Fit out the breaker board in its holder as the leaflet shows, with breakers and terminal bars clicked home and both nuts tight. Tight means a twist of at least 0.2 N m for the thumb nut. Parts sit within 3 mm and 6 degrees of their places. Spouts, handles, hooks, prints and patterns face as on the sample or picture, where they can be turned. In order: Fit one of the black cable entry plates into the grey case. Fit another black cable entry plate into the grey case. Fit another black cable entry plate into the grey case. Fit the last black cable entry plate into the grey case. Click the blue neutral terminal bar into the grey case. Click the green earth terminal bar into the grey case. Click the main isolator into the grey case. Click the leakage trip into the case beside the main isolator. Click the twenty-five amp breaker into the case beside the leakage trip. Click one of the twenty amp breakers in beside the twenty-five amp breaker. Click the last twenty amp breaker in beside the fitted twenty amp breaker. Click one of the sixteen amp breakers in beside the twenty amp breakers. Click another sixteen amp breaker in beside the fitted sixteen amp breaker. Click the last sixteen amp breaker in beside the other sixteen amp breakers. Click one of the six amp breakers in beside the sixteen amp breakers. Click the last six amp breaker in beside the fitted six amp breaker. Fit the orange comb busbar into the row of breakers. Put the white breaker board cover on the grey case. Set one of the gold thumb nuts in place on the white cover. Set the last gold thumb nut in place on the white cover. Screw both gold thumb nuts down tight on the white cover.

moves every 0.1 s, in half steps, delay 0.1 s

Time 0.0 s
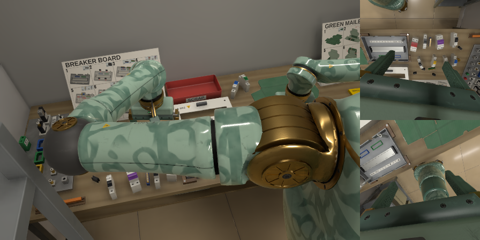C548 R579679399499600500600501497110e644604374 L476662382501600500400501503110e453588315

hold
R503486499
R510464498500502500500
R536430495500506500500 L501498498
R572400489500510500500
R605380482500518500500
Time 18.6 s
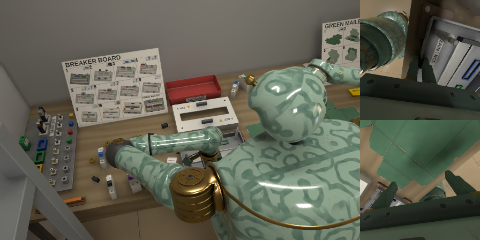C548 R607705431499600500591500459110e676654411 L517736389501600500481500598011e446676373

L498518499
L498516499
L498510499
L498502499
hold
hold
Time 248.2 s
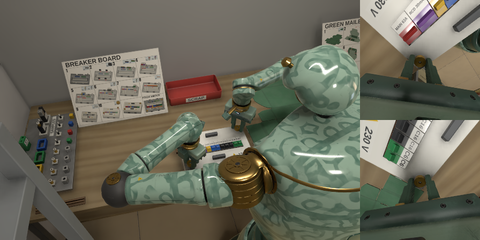C548 R548722432500600500429500571025e614668464 L500721392500600500568500427025e453665337

R500500500
R500500500500506500500
hold
R500500500500502500519 L502500501500504500500
L502500501500520500500
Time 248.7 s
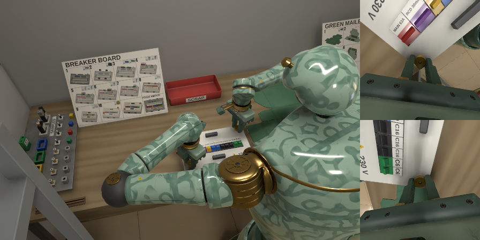C548 R548722432500600500445500584025e614669464 L500721392500600500568500427025e453665337

L503500499500536500500
L501500498500528500500
hold
L501500498500502500500
hold
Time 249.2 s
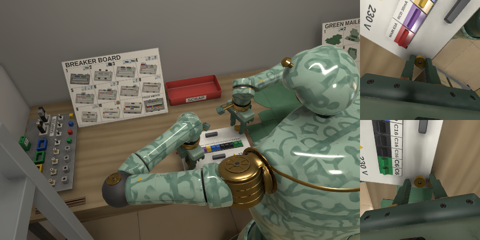C548 R548722432500600500446500584044e614669464 L500721392500600500554500416024e453665337

hold
hold
L501500498500502500520
hold
L500498500500500500500
L500498500
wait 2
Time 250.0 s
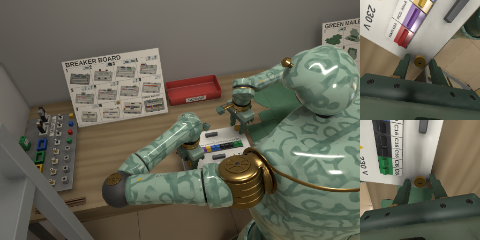C548 R548722432500600500446500584044e614669464 L500721392500600500554500416044e453665337

R501474498 L500474500
R500446500 L500444500
R500414500 L500414500
R501400498 L503402499
R501408498 L503408499
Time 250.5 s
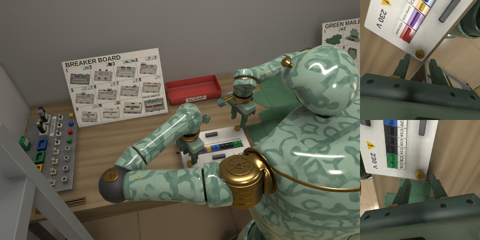C548 R548709433500600500446500584044e613663465 L500708392500600500554500416044e452660337

R501432498 L501430498
R501462498 L500462500
hold
R500498500 L500498500
hold
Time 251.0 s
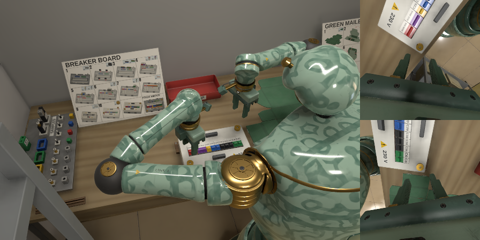C548 R548697432500600500446500584044e612653466 L500696392500600500554500416044e451651339

hold
hold
hold
hold
hold
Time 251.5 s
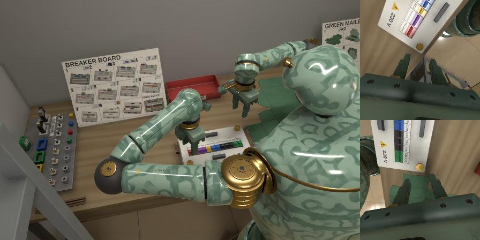C548 R548697432500600500446500584044e612653466 L500696392500600500554500416044e451651339

hold
hold
hold
hold
hold
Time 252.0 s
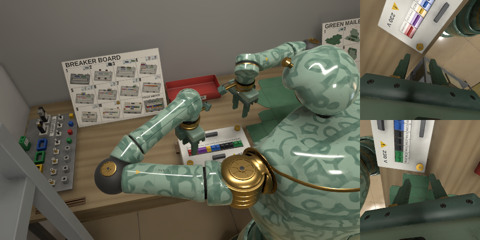C548 R548697432500600500446500584044e612653466 L500696392500600500554500416044e451651339

done
